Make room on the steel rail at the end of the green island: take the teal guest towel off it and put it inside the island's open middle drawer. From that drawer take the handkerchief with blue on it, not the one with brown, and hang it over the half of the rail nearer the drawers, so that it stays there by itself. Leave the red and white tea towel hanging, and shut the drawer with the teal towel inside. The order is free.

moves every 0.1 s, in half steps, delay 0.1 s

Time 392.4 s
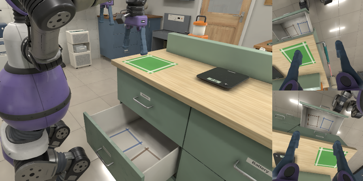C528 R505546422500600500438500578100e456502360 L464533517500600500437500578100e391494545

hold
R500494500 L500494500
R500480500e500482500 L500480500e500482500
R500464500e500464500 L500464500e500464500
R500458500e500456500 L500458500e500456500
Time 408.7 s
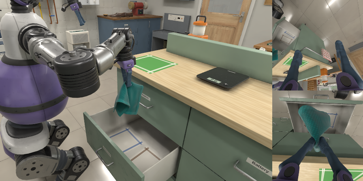C528 R498588431510599506456499590004e470540350 L416542571534594506481500598100e322507590

R560560429498502500500e471504480
R556568435e483502487
R551576445500502500500
R547584455
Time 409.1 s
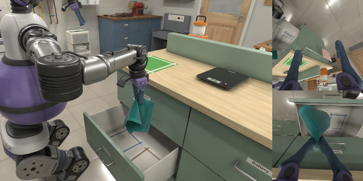C528 R513602413509600504458500591004e463540345 L416542571534594506481500598100e322507590

R540594464500502498500
R536600474
R527604488500502498500
R520608497
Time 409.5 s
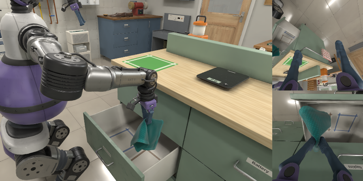C528 R521619405509599504459500591004e466540347 L415542571534594506481500598100e322507590

R516610505
R515608509502500496500
R513608509
R511608511502502496500
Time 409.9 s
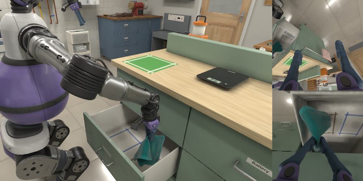C528 R527646404510599505459500591004e476544355 L416542571534594506481500598100e322507590

R509606515e549540559
R505604518500500496500
R498590526500500494500
R488580529502500496500
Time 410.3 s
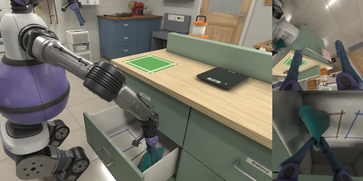C528 R529670407513599506459500591004e486553367 L416542571534594506481500598100e322507590

R486572535502500496500
R482568539502502496500
R480566541502502496500
R480564541502500494500
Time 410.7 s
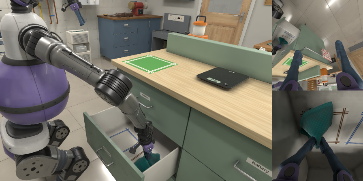C528 R526686414515599507459500591004e490564378 L416542571534594506481500598100e322507590

R482558537
R484550531502500496500e498540538
R491528519
hold
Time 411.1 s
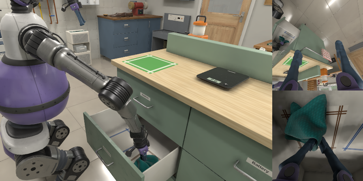C528 R522699422518598509459500591004e490574387 L416542571534594506481500598100e322507590

R500500500
hold
hold
R500500500500502500538
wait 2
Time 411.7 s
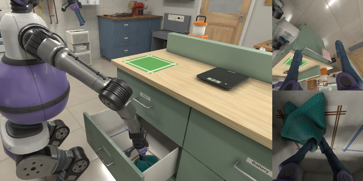C528 R521700423519598509459500591004e490575387 L415542571534594506481500598100e322507590

hold
hold
hold
R500494500500498500500
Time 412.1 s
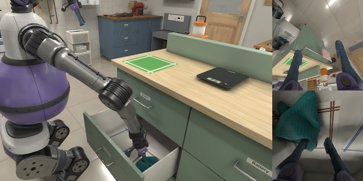C528 R521700423519598509460500592042e490575387 L416542571534594506481500598100e322507590

R498468504500494500500
R496440508500490498500
R491422515500482498500
R483424523502476498500
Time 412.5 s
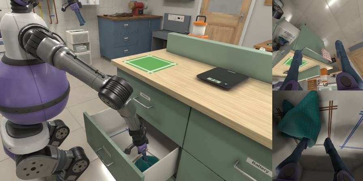C528 R521693424519598509456500590042e490571383 L416542571534594506481500598100e322507590

R474446534502472498500
R465472546502468498497
R463494552502466498500e507498512
R461506554504466498495e511508525
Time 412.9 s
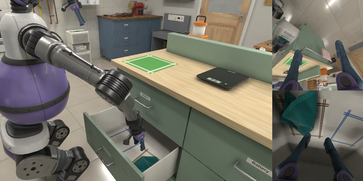C528 R515681431519597515438500579042e490563378 L415542571534594506481500598100e322507590

R461512554504468498500
R459512554502468498500
R459512554502466498500
R461512554502466498500
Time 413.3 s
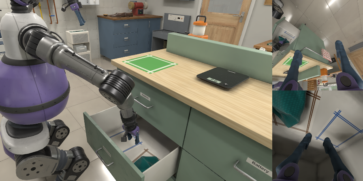C528 R507683443516596521420500561037e492566383 L416542571534594506481500598100e322507590

R461512554502468498500
R463512550502470498497
R470510540502476500500
R478506529502482500500
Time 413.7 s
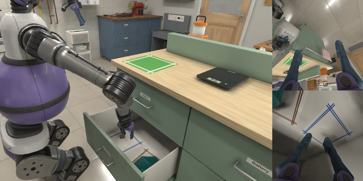C528 R498686455511596526408500539037e493570390 L416542571534594506481500598100e322507590

R489502515
hold
hold
hold
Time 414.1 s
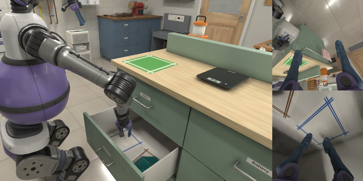C528 R495687459509596527405500532034e493572393 L416542571534594506481500598100e322507590

hold
R520516505506494498500
R537532510510490499500
R547540513512488499500e507510543
R553542515512488497500e508512559
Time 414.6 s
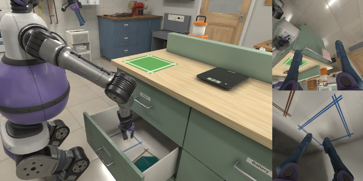C528 R500691460508594533404499527034e494573395 L416542571534594506481500598100e322507590

R553544513512488497500
R549542513512488497500
R539536512508490496500
R525532510504494496500
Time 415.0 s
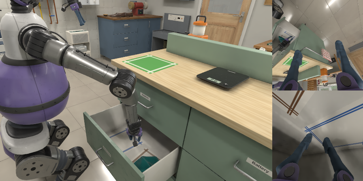C528 R511701463507591542402499518034e495576411 L416542571534594506481500598100e322507590

R516534505502498498500
R508532502500500500489
R504520502e487524509
R500512498500502500490
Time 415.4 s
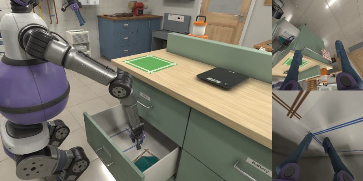C528 R514706464507590543401500516034e492582420 L415542571534594506481500598100e322507590

R498514496500502500490
R496514498498500500490
R496514498498500500490
R496512496500500500492
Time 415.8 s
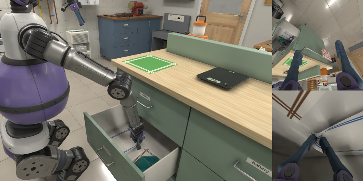C528 R515707464507590544401500516015e491583419 L415542571534594506481500598100e322507590

R494512496500500500493
R496512496498498500493
R496510498498500502495
hold
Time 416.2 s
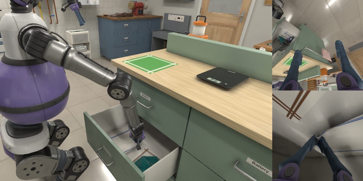C528 R515707464507590544401500516002e491583419 L415542571534594506481500598100e322507590

hold
R494506498
R488490497
R480470499
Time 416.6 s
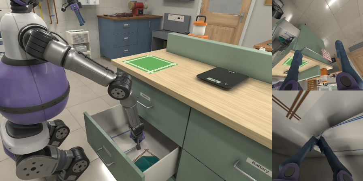C528 R514707464507590543401500517002e491583419 L415542571534594506481500598100e322507590

R472452500
R464446500498498500500
R460444500496498500500
R454442499496500502500
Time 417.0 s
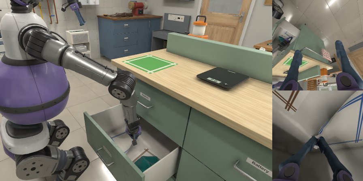C528 R508697464507591542401501516002e494576408 L416542571534594506481500598100e322507590

R454440501496500502500e505466452
R454442499e504466462
R456442497496500502500e504466466
R458440497496500502500
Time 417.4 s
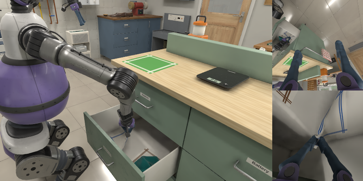C528 R499685464507592539401501516002e495569396 L416542571534594506481500598100e322507590

R460434498496500502500
R462428496496500502500
R464422494494500502500
R466416494494500502500
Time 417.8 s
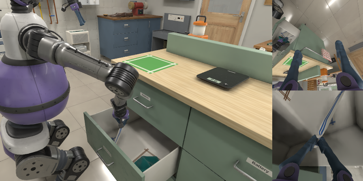C528 R489668463506593536401500517002e495561388 L416542571534594506481500598100e322507590

R468412492494500502500
R472412492494500502500e488464459
R476424493494500502500e486476463
R482440493496498502500e488482473
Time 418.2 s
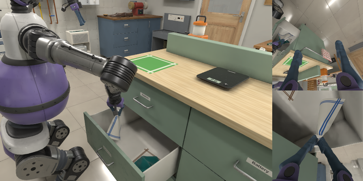C528 R483651461506594532401501517002e494552380 L416542571534594506481500598100e322507590

R492466498e495486488
hold
hold
R500502500
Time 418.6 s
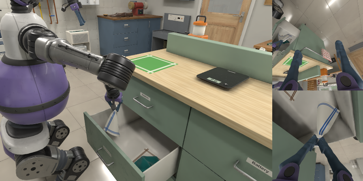C528 R481643461505595531401500516002e492549376 L415542571534594506481500598100e322507590

hold
hold
hold
hold
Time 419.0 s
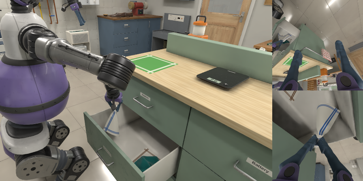C528 R481643461505595531401500516002e492550376 L416542571534594506481500598100e322507590

hold
hold
hold
hold
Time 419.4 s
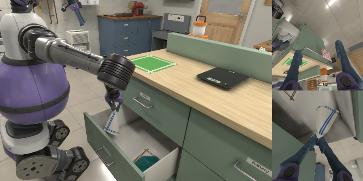C528 R481643461505595531401500516002e492550376 L416542571534594506481500598100e322507590

hold
hold
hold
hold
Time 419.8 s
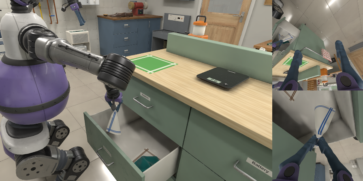C528 R481643461505595531401500516002e492550376 L416542571534594506481500598100e322507590

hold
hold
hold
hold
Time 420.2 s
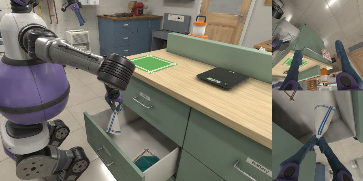C528 R481643461505595531401500516002e492550376 L416542571534594506481500598100e322507590

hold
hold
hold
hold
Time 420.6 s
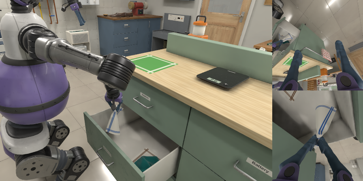C528 R481643461505595531401500516002e492550376 L416542571534594506481500598100e322507590

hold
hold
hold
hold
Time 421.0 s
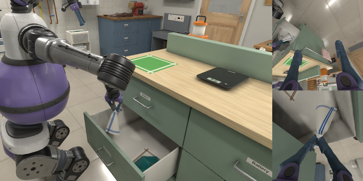C528 R481643461505595531401500516002e492550376 L416542571534594506481500598100e322507590

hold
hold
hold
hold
